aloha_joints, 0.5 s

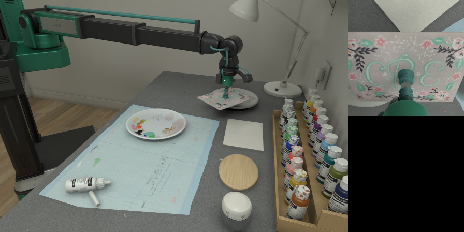R joints 56 89 270 255 0 -89 13, 612 -833 76, 0 0 -100, -94 -35 0, 0. Torso joints 526. Camera 45 -1517 479, 40 78 -48, 89 -45 0
[0.976, 1.554, 0.270, 0.255, -0.002, -1.553, 0.235, 0.00, 0.526]

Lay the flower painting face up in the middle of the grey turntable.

[0.864, 1.534, 0.275, 0.261, 0.000, -1.535, 0.415, 0.00, 0.526]
